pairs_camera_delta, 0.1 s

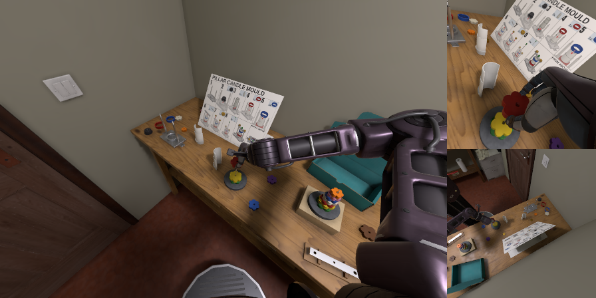R 53 45 557, -30 62 72, 14 -72 68, 23, tips 13 15 104, 13 63 105, 5 38 53, -9 36 47, -18 35 43. Base. Camera 570, 0 -69 -72

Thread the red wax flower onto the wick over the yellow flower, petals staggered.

position x=+1 y=+1 z=+2 rotation rx=-0.1 ry=+0.0 rz=+0.0 grip=-15 thumb thumb_x=+1 thumb_y=+14 thumb_z=-3 index index_x=+1 index_y=-15 index_z=-3 middle middle_x=+0 middle_y=+0 middle_z=+0 ring ring_x=+0 ring_y=+0 ring_z=+0 little little_x=+0 little_y=+0 little_z=+0 | base forward=+0 left=+0 turn_left=+0.0
